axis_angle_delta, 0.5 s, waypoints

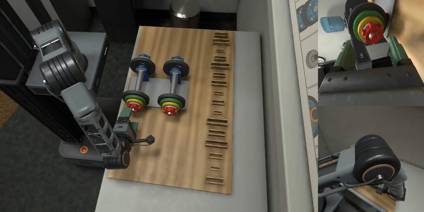R 349 -200 118, 3 95 -30, 19 -31 -93, 70. Base. Camera 575 -585 1006, -12 45 -89, 99 12 -7

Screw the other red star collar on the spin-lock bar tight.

position: -0.1 -3.6 8.5; rotation: -1.00 0.02 0.02 11.8
base: 0.0 0.0 0.0
